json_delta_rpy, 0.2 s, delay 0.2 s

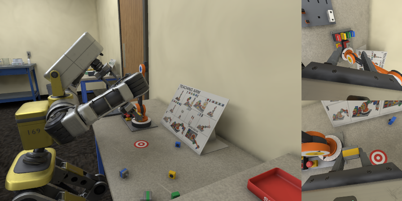R 417 35 856, 62 1 -79, 2 -100 1, 42. L 343 311 1021, 64 0 -77, 73 -33 61, 60. Base. Camera 113 -858 1242, 38 88 -29, 92 -40 -1

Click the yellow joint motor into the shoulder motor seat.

{"right": {"position": {"x": -6.3, "y": 38.8, "z": 0.7}, "rotation": {"roll": -0.1, "pitch": 0.1, "yaw": -0.2}, "grip": 0.01}}
